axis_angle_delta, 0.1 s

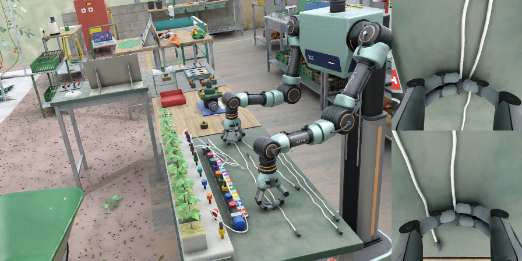R 459 -252 0, -1 -9 -100, 99 -13 0, 2, tips 0 -11 128, 12 6 130, -12 10 130. L 578 310 1, 1 9 -100, -99 15 0, 7, tips 0 18 128, 12 -4 131, -12 -7 131. Base. Camera 1156 1344 843, -28 -87 -40, -93 35 -12

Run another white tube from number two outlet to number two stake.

right position: 0.0 0.0 -0.1; rotation: -0.89 0.44 -0.11 0.1; gripper: 0.0; thumb: 0.0 2.1 -1.6; index: 0.0 -1.9 -1.2; middle: 0.0 -1.9 -1.2
left position: -0.1 0.0 -0.3; rotation: -0.42 0.90 -0.09 0.1; gripper: 0.0; thumb: 0.0 -1.3 -0.6; index: 0.0 0.8 -0.6; middle: 0.0 1.1 -0.6
base: 0.0 0.0 0.0
